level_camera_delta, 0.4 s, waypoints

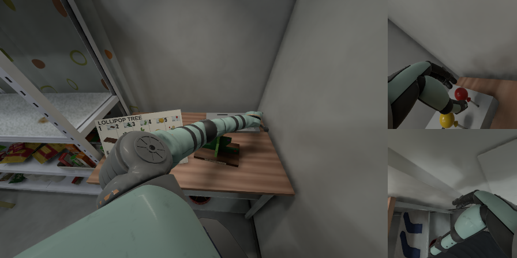R 245 584 -189, -12 27 95, 74 67 -10, 81, tips 13 -10 103, 18 89 104, 3 90 105. L 367 551 613, 23 92 32, -53 39 -75, 36, tips 13 -15 104, 18 -64 105, 3 -63 105. Base. Head 56 42. Camera 639, -4 70 72, 100 5 0

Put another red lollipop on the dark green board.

R499500500500500500500 L504514506500499501487t500494500i500507500m500508500 B500500500 E500500
